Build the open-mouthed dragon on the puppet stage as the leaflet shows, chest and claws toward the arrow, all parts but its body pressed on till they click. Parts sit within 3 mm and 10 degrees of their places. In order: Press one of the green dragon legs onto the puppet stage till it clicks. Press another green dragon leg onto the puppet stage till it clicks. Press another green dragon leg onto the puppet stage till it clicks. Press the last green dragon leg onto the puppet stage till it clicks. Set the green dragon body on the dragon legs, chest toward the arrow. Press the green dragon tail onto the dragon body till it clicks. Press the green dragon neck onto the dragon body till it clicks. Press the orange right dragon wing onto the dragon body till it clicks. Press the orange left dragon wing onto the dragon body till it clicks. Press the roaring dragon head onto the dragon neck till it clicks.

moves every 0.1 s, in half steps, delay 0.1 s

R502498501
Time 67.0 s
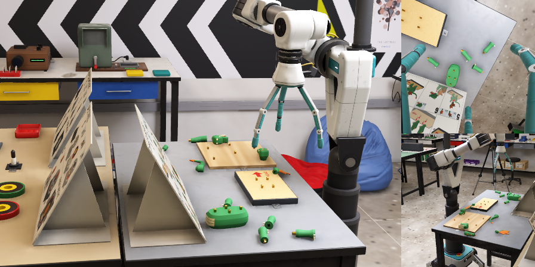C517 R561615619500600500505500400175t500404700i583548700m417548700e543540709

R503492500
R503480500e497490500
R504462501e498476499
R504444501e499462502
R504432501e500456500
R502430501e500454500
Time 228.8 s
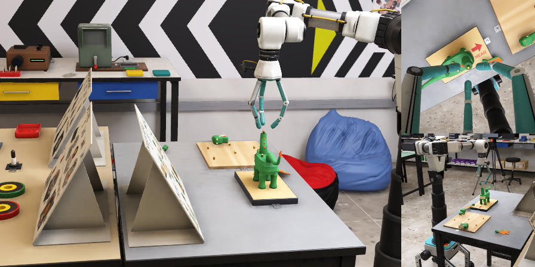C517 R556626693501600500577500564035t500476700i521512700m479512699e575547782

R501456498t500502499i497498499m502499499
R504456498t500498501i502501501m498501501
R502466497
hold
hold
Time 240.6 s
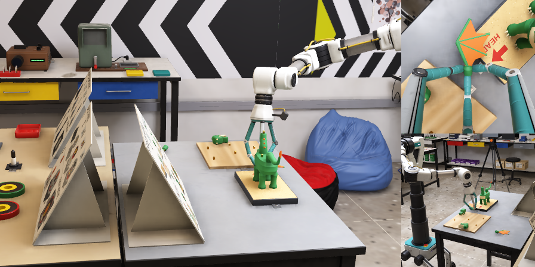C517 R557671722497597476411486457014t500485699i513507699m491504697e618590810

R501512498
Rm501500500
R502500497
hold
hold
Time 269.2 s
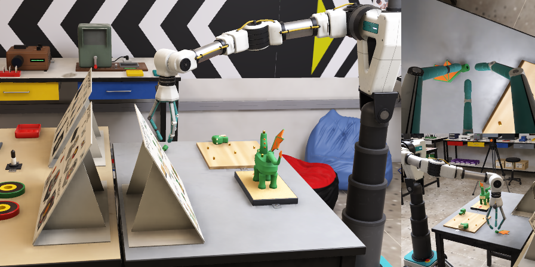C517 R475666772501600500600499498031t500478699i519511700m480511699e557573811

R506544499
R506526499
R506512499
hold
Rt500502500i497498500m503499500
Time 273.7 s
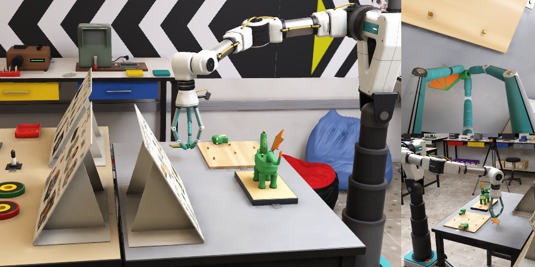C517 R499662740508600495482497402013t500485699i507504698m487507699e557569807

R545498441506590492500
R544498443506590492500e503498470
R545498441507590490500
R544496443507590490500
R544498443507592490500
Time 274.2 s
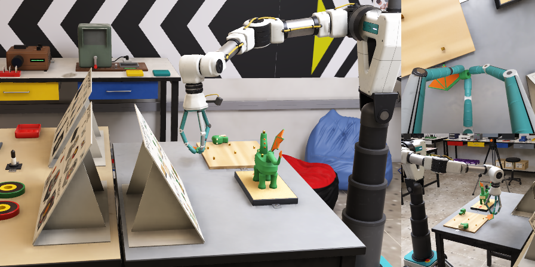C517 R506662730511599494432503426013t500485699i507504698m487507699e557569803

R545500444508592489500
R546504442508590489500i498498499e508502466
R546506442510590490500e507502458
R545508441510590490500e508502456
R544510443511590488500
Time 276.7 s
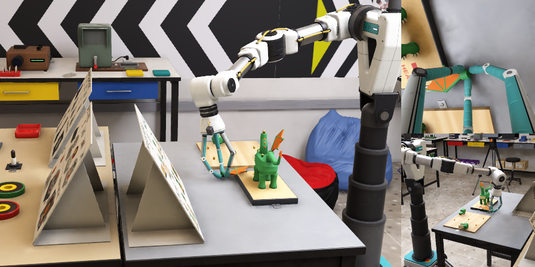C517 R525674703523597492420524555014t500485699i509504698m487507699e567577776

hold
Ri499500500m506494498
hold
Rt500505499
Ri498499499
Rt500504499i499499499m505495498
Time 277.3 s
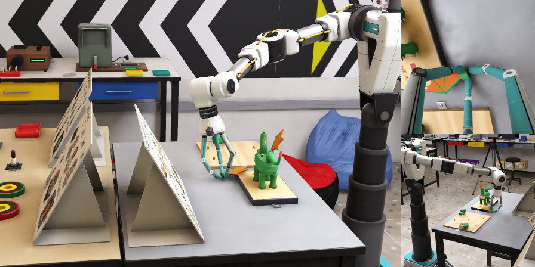C517 R525674703523597492420524555013t500485698i508504698m487508699e568578775

Rt500501500i499500500m502498500
Rt500499500i501501500m499500500
Rt500499500i502501500m499501500
R504498501t500498499m498501500
Ri502501500m498501500
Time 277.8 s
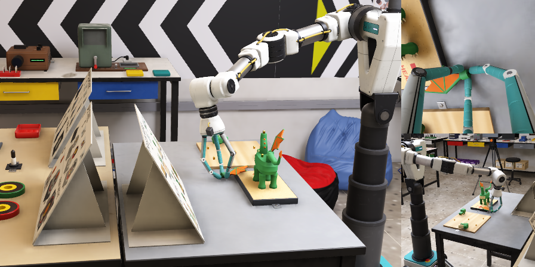C517 R525674703523597492420524555015t500483699i508504698m486508699e568578775

hold
Rm498501500
Rt500501500m498501500
hold
hold
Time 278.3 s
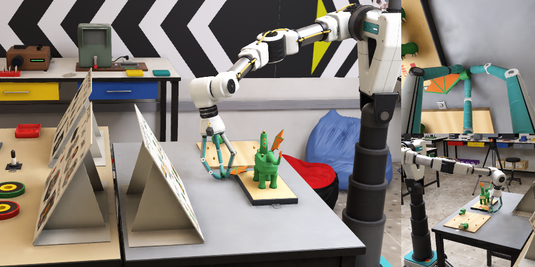C517 R525674703523597492420524555019t500482698i510505698m484509699e568578775

hold
R503496500
R502488501
R499478502m500500501
R496464502t500499501i505503501
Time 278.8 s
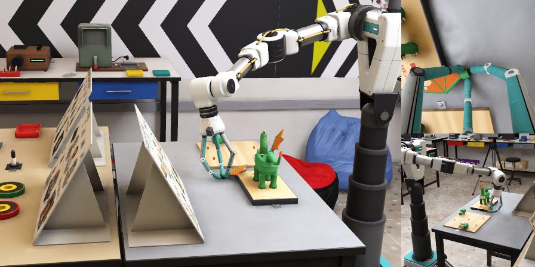C517 R525674703523597492420524555019t500483698i510505698m483509699e567577776

R493454502i506504501
R493452502t500498501i505503501
R495458504
R498470503i501501501
hold
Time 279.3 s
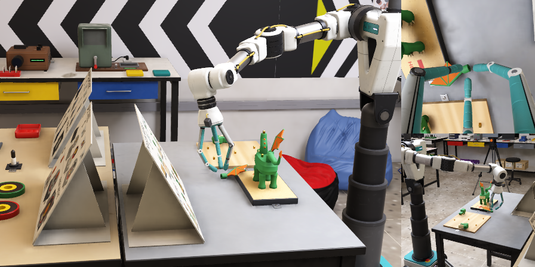C517 R523666704523597492420524555024t500481699i516509699m483509700e566574777

hold
R503496500
hold
hold
R504474498t500497500i503502500m497502500
R506450499e492468511
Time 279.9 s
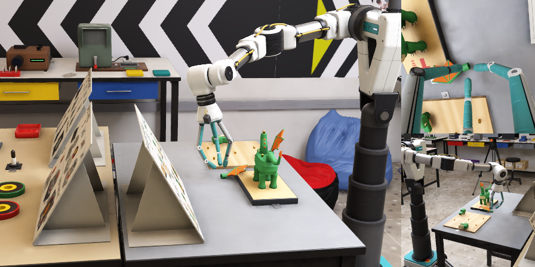C517 R522664704523597492420524555027t500480699i517510700m483510700e565572778

R513426502497492508500i502501500e472448549
R525414507492482517500e461430584
R539416512489472524500
R554436518486462535500
R567464521485454543500
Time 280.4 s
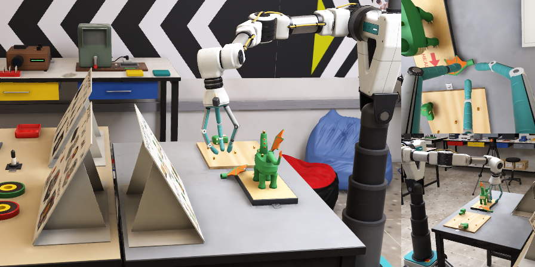C517 R525650705515598490413517546032t500478699i519511700m480511700e560562789

R580484523484444553500
R589494525487436560500
R596500525492432564500
R602502525496430568500
R600508523502432570500
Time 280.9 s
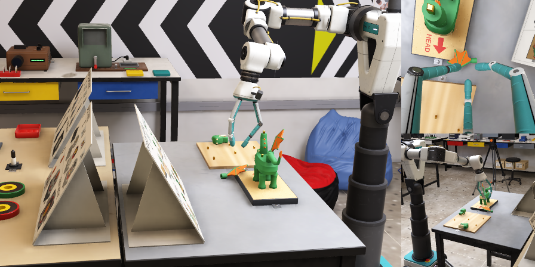C517 R538648710481596481402482508032t500478699i519511700m480511700e556553810

R597516521505436569500
R576530515505450556500e498520489
R550544508503468535500
R524542501
hold
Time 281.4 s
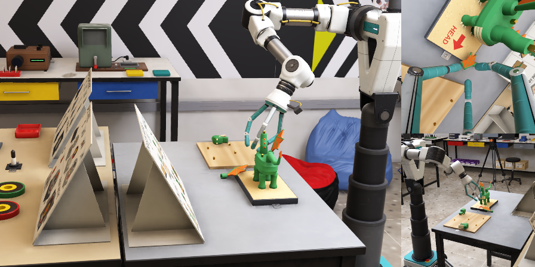C517 R551653713453584472420446473032t500478699i519511700m480511700e556555811

hold
R503502500
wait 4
R501498498
R500500497
hold
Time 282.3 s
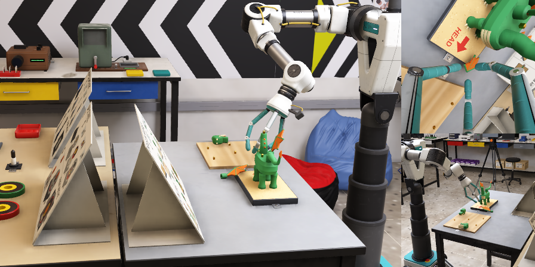C517 R551655713453584472421446473032t500478699i519511700m480511700e556557811

hold
R501498498
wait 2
R492516494
R482534487500500503500
R475548483e502534484
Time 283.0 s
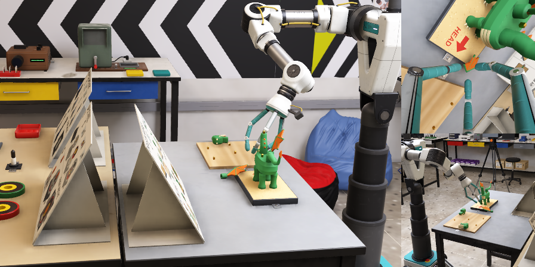C517 R551655713453583472421446473032t500478699i519511700m480511700e556557811

R473550482e502530484
R476542482e502528487
R479534484e502522491
R480522487e502518494
R480514487e501508496
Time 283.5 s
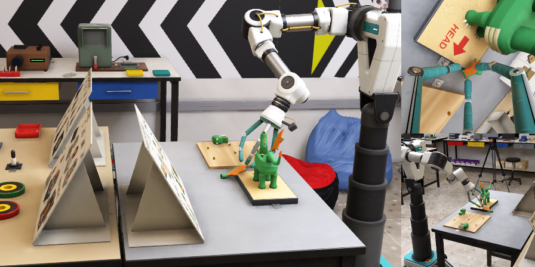C517 R545664710452583472421445473032t500478699i519511700m480511700e556563808

R477506487
R478504486t500502500i497498500m503498500
R487502490t500504500i495497500m505497500
R498502496t500504500m505497500
R506502499t500504500i495497500m505497500
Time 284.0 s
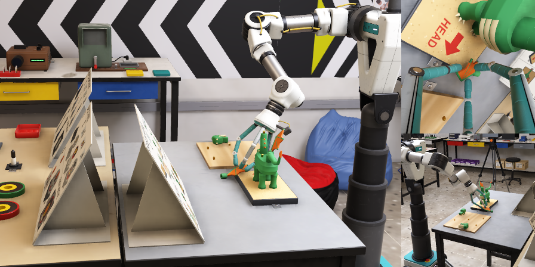C517 R541667707452583472421445473026t500480699i517510700m483510700e556564806

R509502502t500504500i495497500m505497500
R507502500t500504500i495497500m505497500
Rt500504500i495497500m505497500
Rt500504500i495497500m505497500
Rt500500501i495497500m505497499
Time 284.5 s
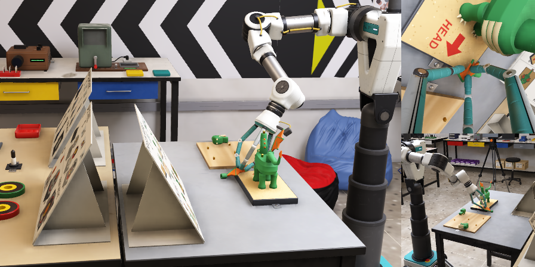C517 R541667708452583472421445473011t500486699i509505700m490506700e556565806

Ri495496499m506496499
Rt500503499i497498499m503497499
Rt500514495i486491493m514491493
R504498498t500524490i475484486m525484486
R504488498t500529487i468479480m533479480
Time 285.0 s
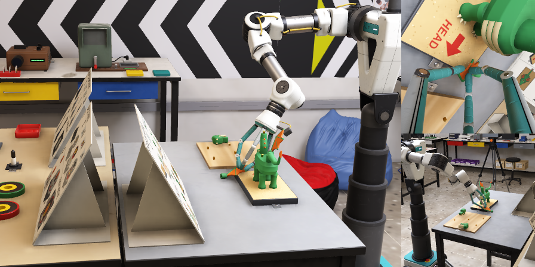C517 R541667708452583472421445473005t500487700i505505700m495505700e556565806

R504474498t500527488m531479481
R506454499
R504438501e497448510
R503428500t500524490
R501432498
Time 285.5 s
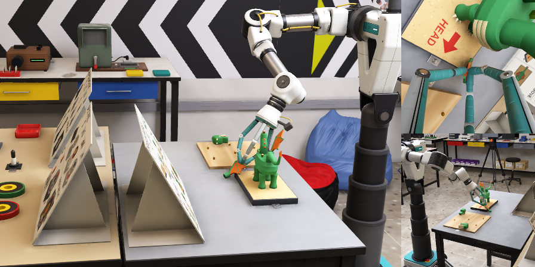C517 R542660708452583471421445473000t500493697i505503699m498504698e556559808

R501450498
hold
hold
hold
hold
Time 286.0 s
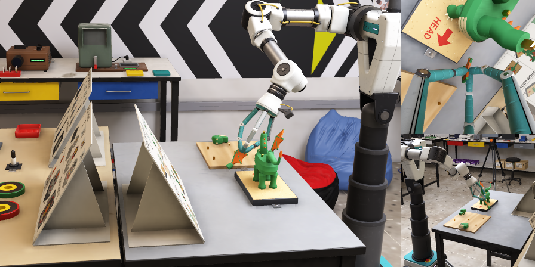C517 R542653708452583472421445473000t500493697i505503699m498504698e556555809

R502480497
R502460497
R502430497e503448510
R504406498e506428512
R504386498
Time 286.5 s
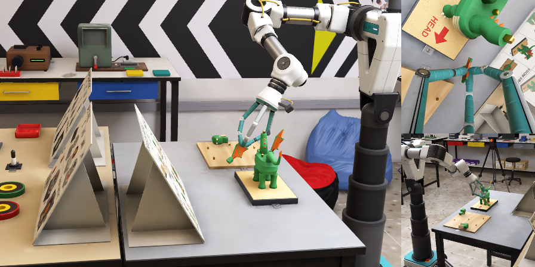C517 R542644708452583471421445473000t500493697i505503699m498504698e556548810

R503376500
R503374500e515416519
R501380498e517422518
R502402497e516432515
R502426497
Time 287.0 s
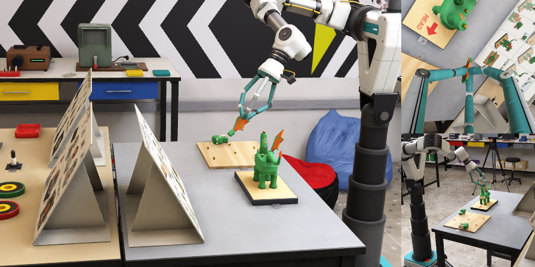C517 R541622708452583471421445473000t500493697i505503699m498504698e558535813

R504456498
hold
hold
R501496498
hold
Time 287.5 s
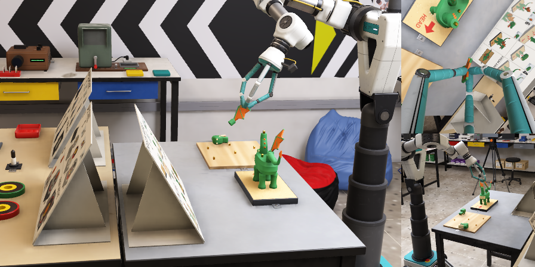C517 R542615708452583472421445473000t500493697i505503699m498504698e560528814

hold
B500504500
B499516500
B499533501
R507500485 B499546501
B499551501
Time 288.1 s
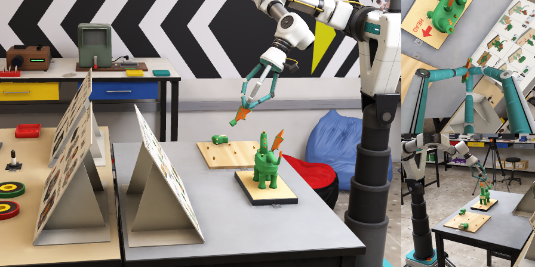C517 R543615701452583471421445473000t500493697i505503699m498504698e561528807

B498547501
B499534501
B500515500
hold
hold
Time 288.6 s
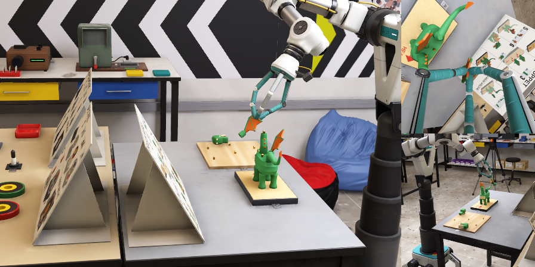C517 R548616677452583473421445472000t500493697i505503699m498504698e565528787

hold
hold
hold
hold
hold
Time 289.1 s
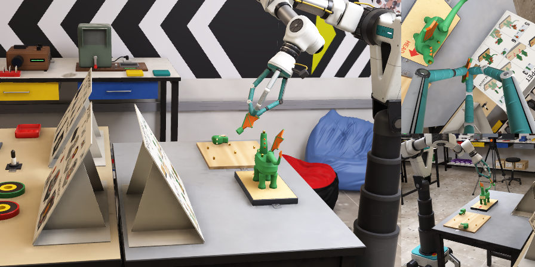C517 R547615683452583471421445473000t500493697i505503699m498504698e565528789

hold
hold
hold
R501496498502502491500 B500500500
R499496494502506481500
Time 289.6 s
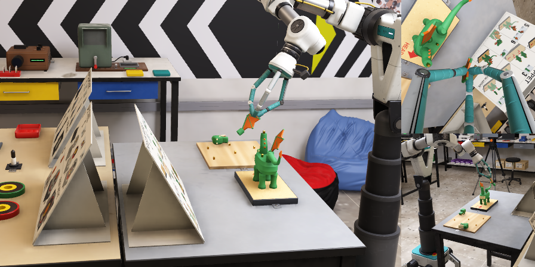C517 R547615682453583472421446472000t500493697i505503699m498504698e565528788

R497496490504510465500
R493496490505514454500
R493494490507518445500
R493494490510520440500
R494494488512520438500
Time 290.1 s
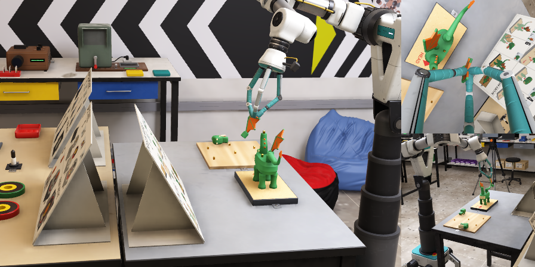C517 R547616681474594478407469479000t500493697i505503699m498504698e565529787

R494496488514520438500
R494504488516522439500
R494516488518522441500
R494534488519520442500
R496550489520520445500e508572410
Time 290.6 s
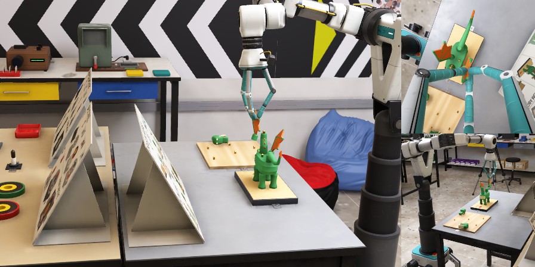C517 R547617679513599489401512492000t500493697i505503699m498504698e564536777

R497552490518516453500e513570414
R498546493514512465500e514558428
R501528496509508479500e510538450
R504514498504504491500
R503504500
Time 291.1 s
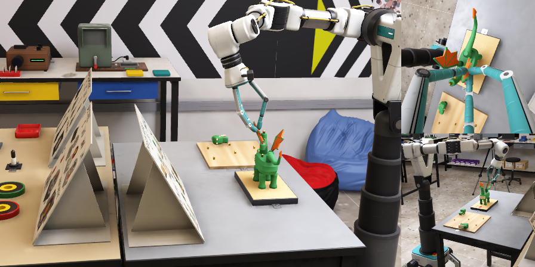C517 R548626678539592496408539504000t500493697i505503699m498504698e566549761

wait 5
R504498498
hold
hold
R505504496
R505510496499498502500
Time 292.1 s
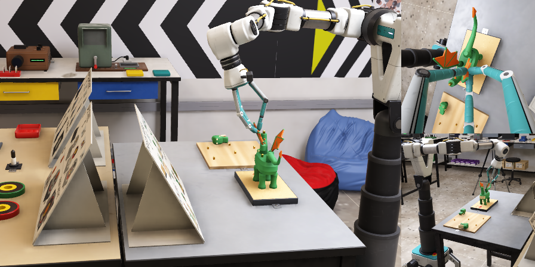C517 R548626678539592496408539504000t500493697i505503699m498504698e566549761

R505514496
R504516498
R502516497
R502516497
R502512497
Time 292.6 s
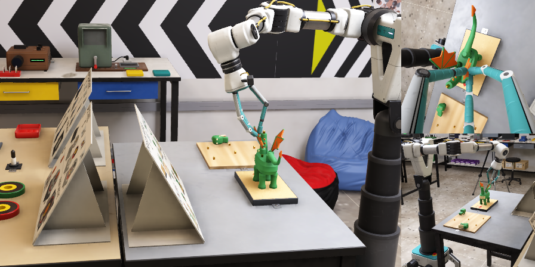C517 R548630678539592496408539503000t500493697i505503699m498504698e566551761

hold
hold
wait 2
R504506501t500527488i463478476m535477477
R506514502t500528487i461478475m536476476
R509522504i461477475
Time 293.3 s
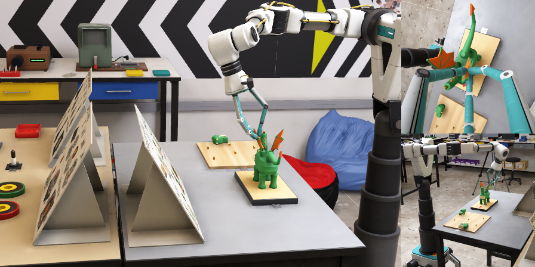C517 R548631678538592496408539503000t500493697i505503699m498504698e566551761

R509522504
R509516502
R507506500
R504498498
R502492497
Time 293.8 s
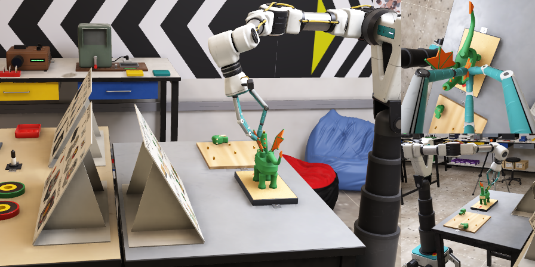C517 R548632678538592495408538503000t500493696i505503699m499504698e565552761

R502492497
R502492497
hold
hold
hold
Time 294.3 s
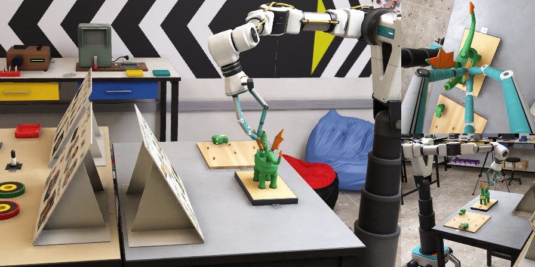C517 R548631678538592496408539503000t500493696i505503699m498505698e566552761

hold
R503500500
R503504500t500521491i470482482m528481483
Rt500507497i489494495m510493495
Rt500499500i501500500m499500500
Rt500499500i501501500m499501500
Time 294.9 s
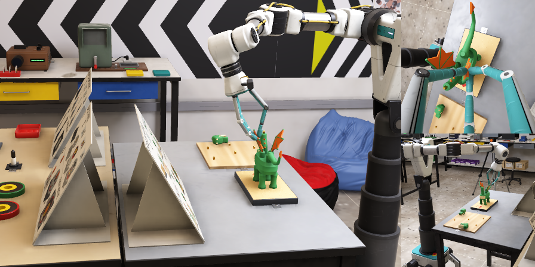C517 R548632678538592496408539503001t500492696i506504699m498505698e566552761

Rt500499500i501501500m499501500
Rt500499500i501501500m498500500
Rt500494501i505503500m494502500
Rt500485502i511506500m485506501
Rt500486502m484505501
Rt500493502m491503501
Rt500501501
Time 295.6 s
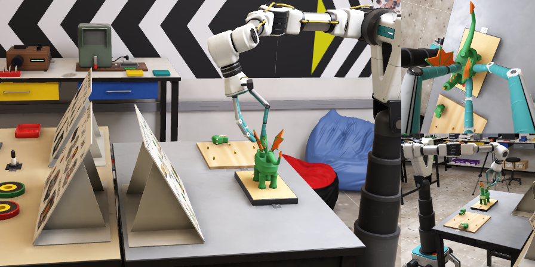C517 R548632678539592496408539503029t500477698i517510699m483511699e566552761

hold
Ri501500500m500499500
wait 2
R498488499
R494474498e506484489
R487458500
R484446501
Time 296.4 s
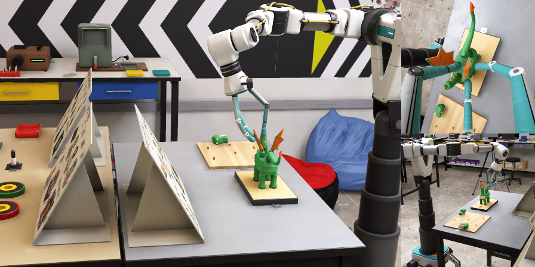C517 R548631678539592496408539503032t500478699i519511700m480511700e566552760

R482442501
R482448501
R489464502
hold
hold
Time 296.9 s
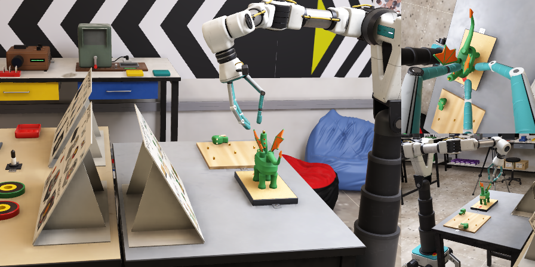C517 R544621679539592496408539503032t500478699i519511700m480511700e567547758

hold
hold
R500498520501488506500t500497500i502502500m498501500
R496498545503474510500t500491500i507504500m493504500
R493496582503452515500t500486500i512507500m488507500e484480551
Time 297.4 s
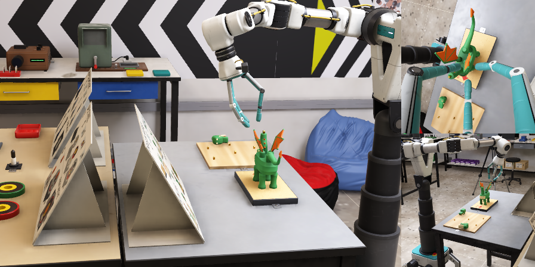C517 R543620681537593498407537499038t500474699i522513700m478512700e566546761

R488496612507434518500t500484500i514508500m486508500e484476571
R487496633511420516500t500486500i513508500m487508500e485474579
R487498643515414514500t500491500e487478583
R486500648517412511500e488480582
R486500648521412506500e492482580
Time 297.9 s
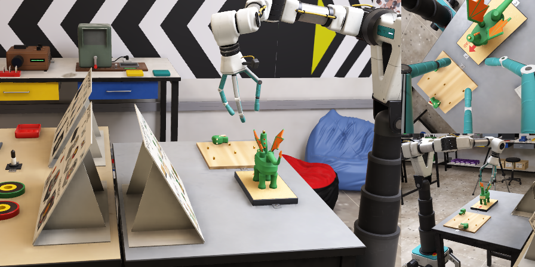C517 R539620705524596517414529458077t500455699i539522700m461522700e564542773

R486498648524412501500i501500500e496480575
R484500646528412496500e503464565
R484506646532414494500e505462559
R485518645533416490500e510454550
R487542639535422487500e506476545
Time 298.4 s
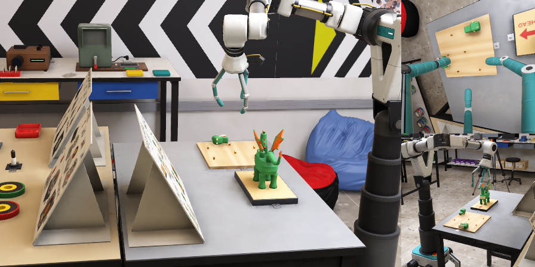C517 R535621737505591542452539421078t500454699i539523700m461523700e563536789

R486564630535430484500e501500538
R489592617533438483500e493532530
R490610603532446481500
R493620592531452483500e485578519
R494618584529458485500
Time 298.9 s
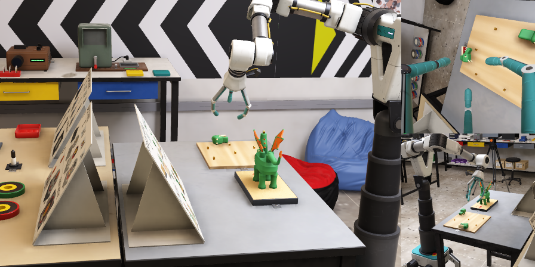C517 R530636763491579560495560420078t500454699i539523700m461523700e563536797

R495600569522466487500
R497576550518474489500
R500544530
hold
R502506504
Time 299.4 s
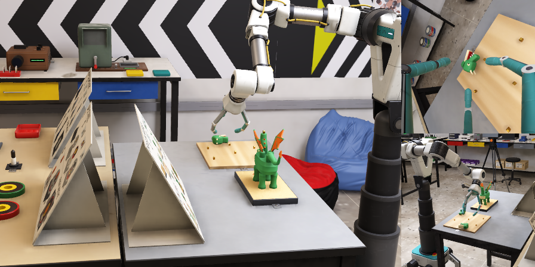C517 R529652775485571569516570431078t500454699i539523700m461523700e561548799

R503500500500498500500
hold
hold
R499510512
R496522525
